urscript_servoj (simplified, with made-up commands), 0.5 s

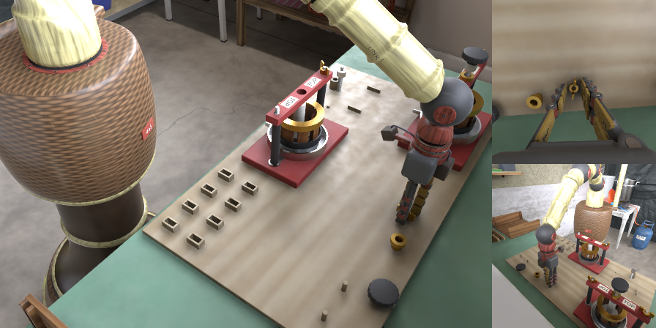R joints 6 63 19 44 1 54 18, 820 -76 793, 0 1 -100, 40 92 1, 31. Torso joints 265. Camera 663 -780 1530, -19 70 -69, 96 26 0
servoj([0.0991, 1.1068, 0.3243, 0.7683, 0.0102, 0.9344, 0.3099])
rq_move(195)
set_torso([0.265])

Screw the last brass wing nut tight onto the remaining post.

servoj([0.0993, 1.1059, 0.3251, 0.7692, 0.0102, 0.9334, 0.3099])
rq_move(236)
